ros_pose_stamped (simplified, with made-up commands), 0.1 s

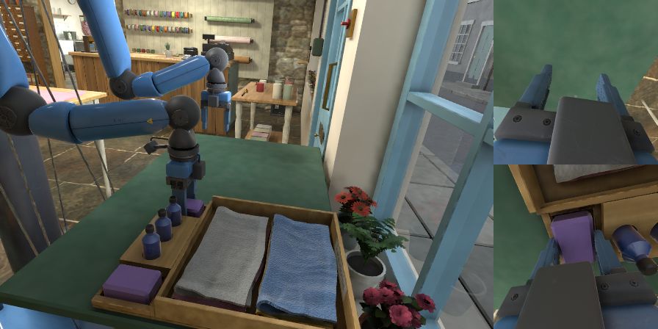R 481 -109 814, 0 0 -100, 0 -100 0, 54. L 448 280 897, 0 0 -100, -100 1 0, 69. Base. Camera 706 -673 1189, -13 91 -40, 98 17 6
right_pose: {position: {x: 0.4807, y: -0.1088, z: 0.8137}, orientation: {x: -1.000, y: 0.000, z: 0.001, w: 0.002}}
right_gripper: {position: 0.0537}
left_pose: {position: {x: 0.4485, y: 0.2802, z: 0.8965}, orientation: {x: 0.705, y: -0.709, z: -0.001, w: 0.001}}
left_gripper: {position: 0.0695}
base: {forward: 0.0000, left: 0.0000, turn_left: 0.000}

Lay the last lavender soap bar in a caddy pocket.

right_pose: {position: {x: 0.4808, y: -0.1087, z: 0.8124}, orientation: {x: -1.000, y: 0.004, z: 0.001, w: 0.002}}
right_gripper: {position: 0.0687}
left_pose: {position: {x: 0.4487, y: 0.2804, z: 0.8964}, orientation: {x: 0.705, y: -0.709, z: -0.001, w: 0.001}}
base: {forward: 0.0000, left: -0.0001, turn_left: 0.000}
